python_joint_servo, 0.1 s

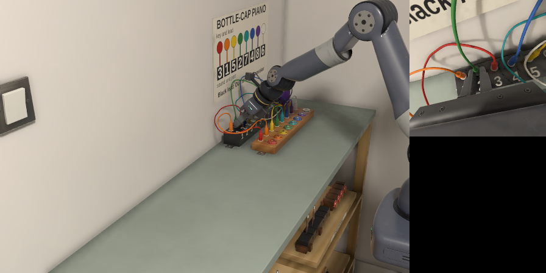R joints 14 39 83 26 20 -35, 665 -121 882, 65 -1 -76, -2 -100 0, 11. Torso joints 398. Base. Camera 30 1211 1467, 46 -80 -40, -87 -49 -2
arm.servo_j([0.253, 0.678, 1.450, 0.453, 0.352, -0.609])
arm.gripper.move(0.011)
torso.move(0.398)
base.move(0.000, 0.000, 0.000)

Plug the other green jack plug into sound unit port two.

arm.servo_j([0.252, 0.678, 1.444, 0.433, 0.366, -0.590])
arm.gripper.move(0.000)
